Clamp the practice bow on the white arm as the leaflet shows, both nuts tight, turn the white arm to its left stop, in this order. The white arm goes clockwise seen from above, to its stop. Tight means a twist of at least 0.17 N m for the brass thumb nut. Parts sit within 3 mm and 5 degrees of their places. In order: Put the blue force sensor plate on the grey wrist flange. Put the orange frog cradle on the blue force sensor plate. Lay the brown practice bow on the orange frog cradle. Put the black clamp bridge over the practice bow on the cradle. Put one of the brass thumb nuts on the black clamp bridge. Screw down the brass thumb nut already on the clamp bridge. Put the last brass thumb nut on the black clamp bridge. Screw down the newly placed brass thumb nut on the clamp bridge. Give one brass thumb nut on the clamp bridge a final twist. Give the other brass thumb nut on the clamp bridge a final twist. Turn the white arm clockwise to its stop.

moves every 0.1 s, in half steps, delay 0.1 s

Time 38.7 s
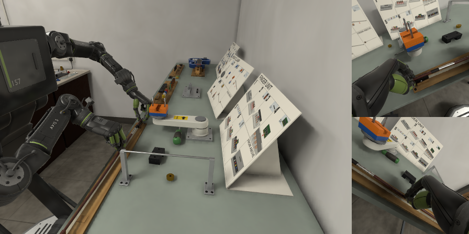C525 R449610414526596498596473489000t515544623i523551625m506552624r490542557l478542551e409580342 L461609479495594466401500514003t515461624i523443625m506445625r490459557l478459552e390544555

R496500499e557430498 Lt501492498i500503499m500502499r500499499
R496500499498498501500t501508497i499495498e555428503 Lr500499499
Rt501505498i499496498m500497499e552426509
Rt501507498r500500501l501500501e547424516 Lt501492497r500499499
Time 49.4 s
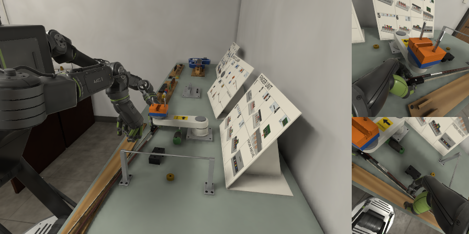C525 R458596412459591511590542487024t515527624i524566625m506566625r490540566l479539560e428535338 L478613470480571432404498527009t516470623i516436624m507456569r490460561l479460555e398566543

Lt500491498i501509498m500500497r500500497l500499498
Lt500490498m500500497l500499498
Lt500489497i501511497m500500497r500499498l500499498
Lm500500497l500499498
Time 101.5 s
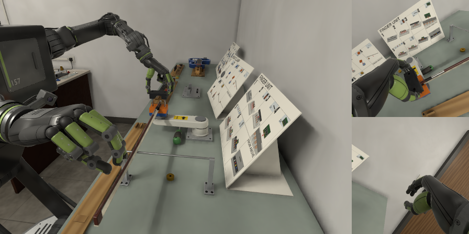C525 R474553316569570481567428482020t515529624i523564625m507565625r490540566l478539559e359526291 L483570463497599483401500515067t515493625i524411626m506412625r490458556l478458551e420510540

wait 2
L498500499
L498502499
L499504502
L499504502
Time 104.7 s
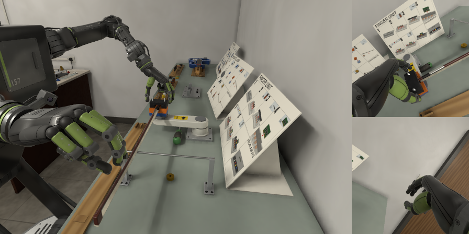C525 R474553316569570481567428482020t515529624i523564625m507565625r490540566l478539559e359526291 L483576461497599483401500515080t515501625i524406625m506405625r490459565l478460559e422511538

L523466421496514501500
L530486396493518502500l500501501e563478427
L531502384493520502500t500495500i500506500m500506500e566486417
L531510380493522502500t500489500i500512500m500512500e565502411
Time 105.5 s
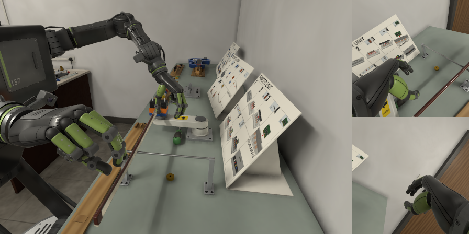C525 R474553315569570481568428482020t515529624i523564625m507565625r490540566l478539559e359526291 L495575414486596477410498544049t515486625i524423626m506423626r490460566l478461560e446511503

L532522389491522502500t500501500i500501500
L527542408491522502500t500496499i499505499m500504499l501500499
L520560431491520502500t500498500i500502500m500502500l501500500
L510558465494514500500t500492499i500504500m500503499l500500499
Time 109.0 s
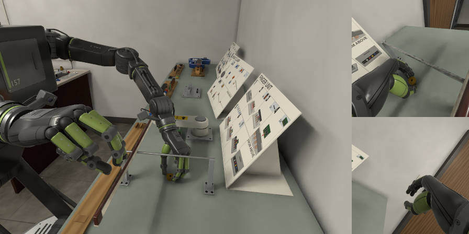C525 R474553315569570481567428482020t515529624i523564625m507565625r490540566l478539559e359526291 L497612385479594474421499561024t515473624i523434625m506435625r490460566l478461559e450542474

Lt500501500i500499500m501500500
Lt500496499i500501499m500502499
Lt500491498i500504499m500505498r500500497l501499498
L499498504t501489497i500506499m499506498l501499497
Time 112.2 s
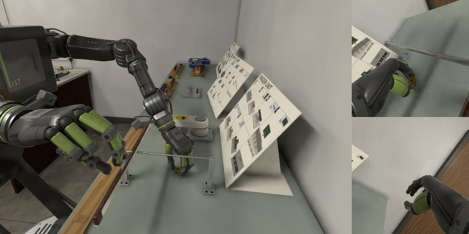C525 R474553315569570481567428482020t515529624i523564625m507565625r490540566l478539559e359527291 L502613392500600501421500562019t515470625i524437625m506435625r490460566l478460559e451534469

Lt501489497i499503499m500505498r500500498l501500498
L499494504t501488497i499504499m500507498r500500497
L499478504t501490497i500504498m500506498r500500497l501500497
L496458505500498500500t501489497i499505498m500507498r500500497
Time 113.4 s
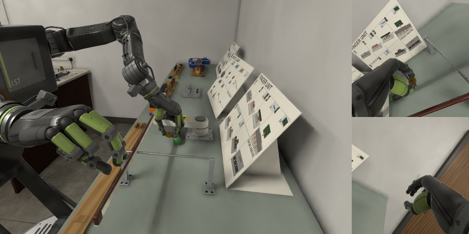C525 R474553316569570481568428482020t515529624i523564625m507565625r490540566l478539559e359526291 L493585412500600500400500496016t515468624i523438625m506436626r490459557l478459552e450510481

L467452565502434501500e491466508
L467454565501434502500e490466505
L467454565501432502500r500498499
L469452564501434502500
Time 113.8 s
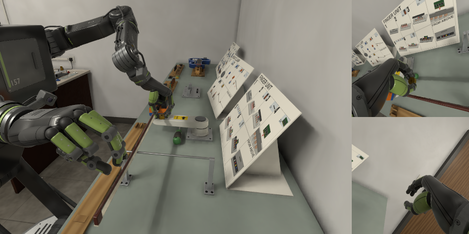C525 R474553315569570481568428482020t515529624i523564625m507565625r490540566l478539559e359526291 L486575425501600500414500449016t515468624i523438625m505436625r490458556l478458551e447503484

L470456560501438502500
L472462552502446501500
L478470540502460501500e494486505
L486480527501472502500e496488501
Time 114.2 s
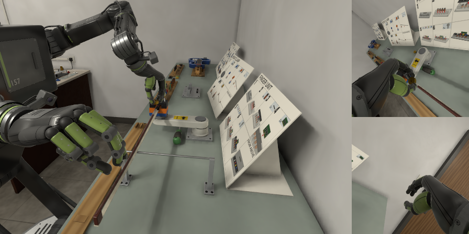C525 R474553316569570481567428482020t515529624i523564625m507565625r490540566l478539559e359526291 L481567436501600500440501420016t515468624i523438625m505436625r490457556l478458551e446499487

L491490516501484502500t499487496i500505498m500507497
L496496507t499490497i500504499m501506498
hold
hold
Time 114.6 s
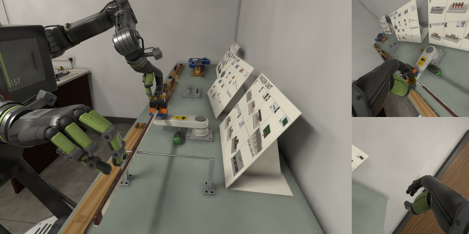C525 R474553315569570481568428482020t515529624i523564625m507565625r490540566l478539559e359526291 L480565438500600501446500416017t515468624i524438625m506436625r490457556l478458551e446498487

B500501500
B500509500
B500523500
B500538500
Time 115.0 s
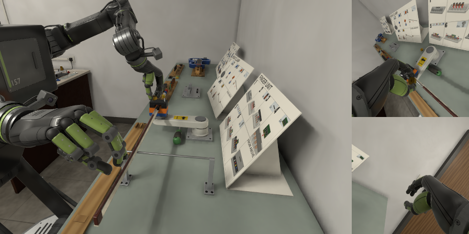C525 R474554318569570481567429481020t515529624i523564625m507565625r490540566l478539559e360526295 L480565440500600501445501416017t514468624i524438625m507436626r490457556l478458551e446498491

B499548500
B499551500
B500546500
B500535500
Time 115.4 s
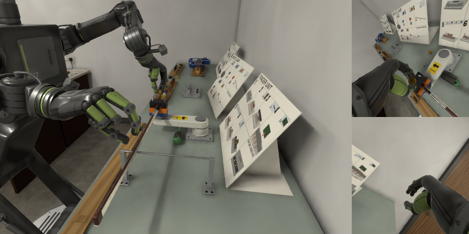C525 R478552343569570481567428483020t515529624i523564625m507565625r490540566l478539559e363526316 L484566465500600500446500416017t514468624i524438625m507436626r490457556l478458551e449498512

Lt501489497m499508497 B500519500
hold
hold
hold
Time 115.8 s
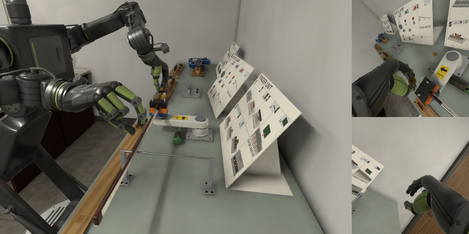C525 R478554344569570481567429482020t515529624i523564625m507565625r490540566l478539559e362526321 L484565467500600501445501416016t515468624i524438625m506436626r490457556l478458551e450498515

hold
L501498513498500499500
hold
hold
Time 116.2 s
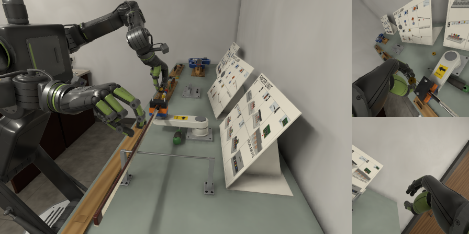C525 R478553346569570481567428482020t515529624i523564625m507565625r490540566l478539559e363526321 L484565468500600500445500416016t515468624i524438625m506436626r490457556l478458551e450498517

L496498499
hold
hold
L509500492
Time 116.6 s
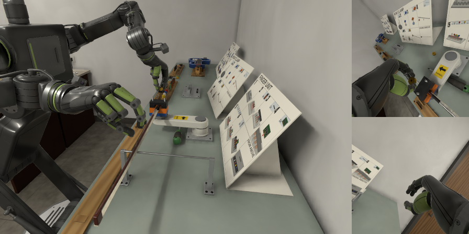C525 R478553345569570481567428482020t515529624i523564625m507565625r490540566l478539559e363526321 L484565467500600501445500416016t515468624i524438625m506436626r490457556l478458551e450498516

L520502483
L524502476
L521504477
L510514486
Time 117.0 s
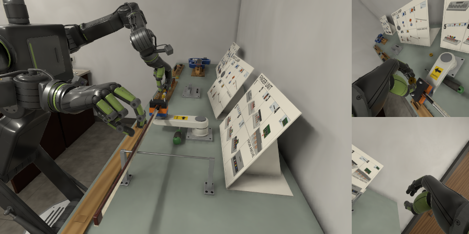C525 R478553345569570481568428482020t515529624i523564625m507565625r490540566l478539559e363526321 L489566462499600501445500416016t515468624i524438625m506436626r490457556l478458551e451500510

R497496503 L501524498t502489497
L499520504
L498512506
L497506503
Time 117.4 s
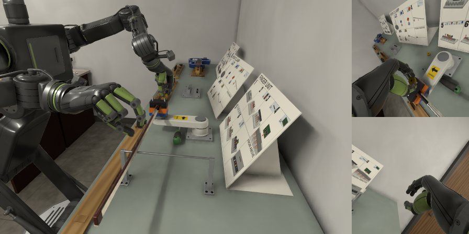C525 R478553345569570481567428482020t515529624i523564625m507565625r490540566l478539559e363526321 L489571462500600500445500416016t516468624i524438625m506436625r490457556l478458551e452503510

hold
hold
hold
L499498504
L499500504
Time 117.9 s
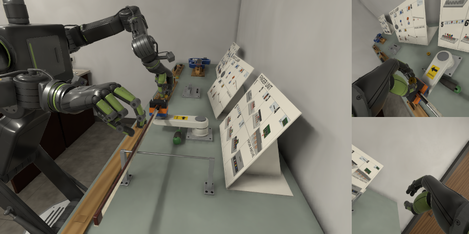C525 R478553345569570481567428482020t515529624i523564625m507565625r490540566l478539559e363526321 L489571462500600500445500416016t516468624i524438625m506436625r490457556l478458551e452503510

L499502504
L499504504
L497504503
L497504503t500489497
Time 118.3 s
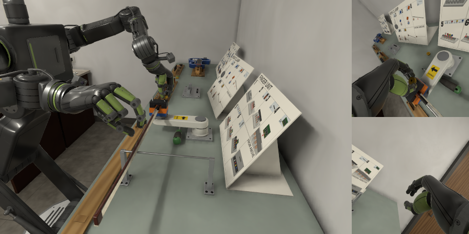C525 R478553345569570481567428482020t515529624i523564625m507565625r490540566l478539559e363526321 L489573462500600500445500416016t516468624i524438625m506436625r490457556l478458551e452504510

hold
hold
hold
L499502502t499490497i499503499m500507497
L499508502t499491497m500506497
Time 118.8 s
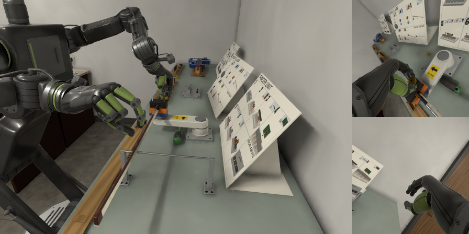C525 R478553345569570481567428482020t515529624i523564625m507565625r490540566l478539559e363526321 L489573462500600500445500416017t516469624i524438625m506436625r490457556l478458551e452504510

L498508501500520500500t499492498i499502499
L498504501500558500500
L497498503498584499500t500490497i500503499
L497498503498592499500t500489497
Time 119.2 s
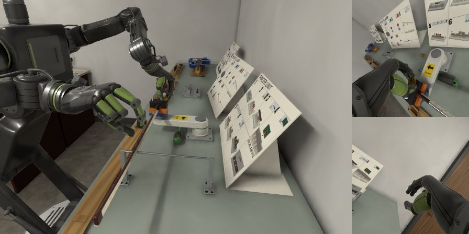C525 R478553345569570481567428482020t515529624i523564625m507565625r490540566l478539559e363526321 L489575462500600500419500441017t515469624i524438625m506437625r490457556l478458551e451503518

L499498504500592500500t500486496i500504499m500507497
L499498502500592500500t500485496i499505499m500508497
L499498502498592499500t500483495m500509497
L499498504498592501500
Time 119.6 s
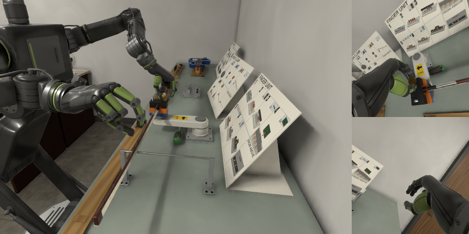C525 R478553345569570481567428482020t515529624i523564625m507565625r490540566l478539559e363526321 L489575462500600501400500507016t515469624i524439625m506437625r490457556l478458551e448505535

L501498504498594499500t500485495m499508497
L501498502498588499500t500486496m499508497
L503498503498558499500t500487496i499504499m500507497
L503498503t499488497i499503499
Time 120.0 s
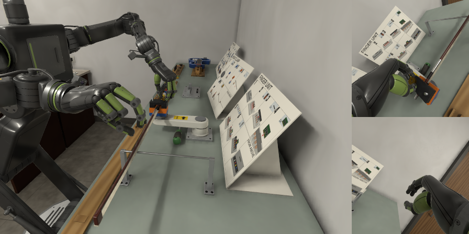C525 R478553345569570481567428482020t515529624i523564625m507565625r490540566l478539559e363526321 L489575462500600501421499562016t516469624i524438625m506437625r490457556l478458551e444509546

Lm500505498
Lt498489496i500503499
L501498502500502500500i500502499
L501498502500534500500m500504498
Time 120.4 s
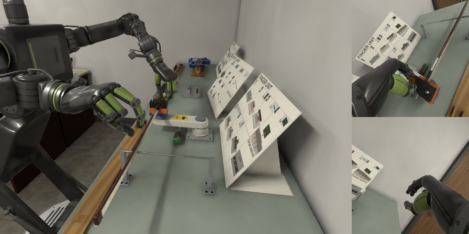C525 R478553345569570481567428482020t515529624i523564625m507565625r490540566l478539559e363526321 L489575462500600501423499564017t516470624i524438625m506437625r490457556l478458551e443510547

L503498503499568502500t498486496i499503499m500505498
L503498503498584501500t498484495i499505499m500507497
L503498503498590499500t498483495
L505500504500592500500
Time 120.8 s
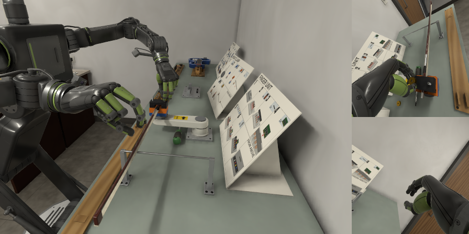C525 R478553345569570481567428482020t515529624i523564625m507565625r490540566l478539559e363526321 L489575462500600502472499596016t516469624i524438625m506437625r490457556l478458551e444518548

L504500501499594502500
L502500501498594501500i499506498
L502500501498592501500t497485495
L501500498499592502500
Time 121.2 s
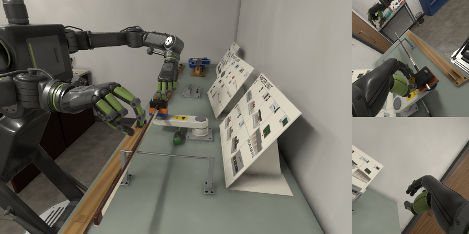C525 R478553345569570481568428482020t515529624i523564625m507565625r490540566l478539559e363526321 L489574462501600501540499592016t517468624i524438625m506437625r490457556l478458551e451527537

L501500498499594502500
L498500499499594502500
L496500499500590500500
L496500499502558501500
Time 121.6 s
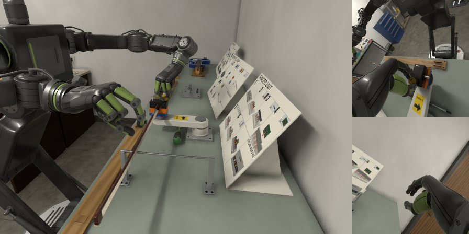C525 R478553345569570481568428482020t515529624i523564625m507565625r490540566l478539559e363526321 L489574463501600499589499545016t516468624i524438625m506437625r490457556l478458551e455528516

L496500499501522502500
hold
hold
L498498501500500500500
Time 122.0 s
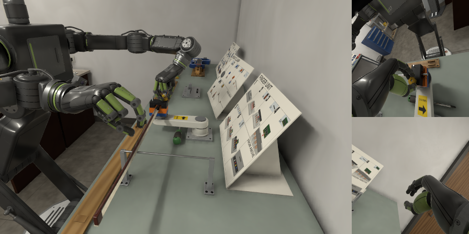C525 R478553345569570481567428482020t515529624i523564625m507565625r490540566l478539559e363526321 L489574463500600500593500537016t516468624i524438625m506437625r490457556l478458551e456528513

hold
L498498501
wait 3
L498498501
hold
hold
Lt499492498i500503499m500505499
Lt500499500i500501500m500501500
Lt500502500i500498500m500498500
Lt500503500i500496500m500496500
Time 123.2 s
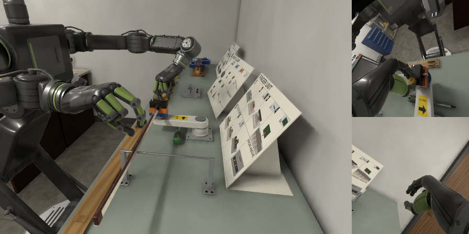C525 R478553345569570481567428482020t515529624i523564625m507565625r490540566l478539559e363526321 L489574463500600500593500537019t516470624i524437625m506435625r490457556l478458551e456528513

hold
Lm500499500
Lt500502500i500499500r500502502l500501501
Li499499500r500501504l501503503
L497498503500476500500t500502500r500502507l501502505
